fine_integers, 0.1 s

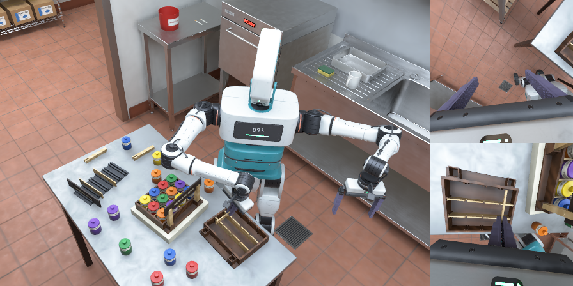R 394 -86 125, -20 -15 -97, -68 -70 24, 3. L 432 378 248, 0 0 -100, -1 -100 0, 128. Base. Camera 1325 -121 1406, -72 -4 -69, -9 100 4
39413,-8626,12510,27068,-11049,-1864,317,43230,37847,24819,31406,-125,18,12800,0,0,0

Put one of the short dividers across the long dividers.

39329,-8886,9289,26400,-10730,-1676,36,43239,37830,24866,31395,-130,20,12800,2,-1,-1
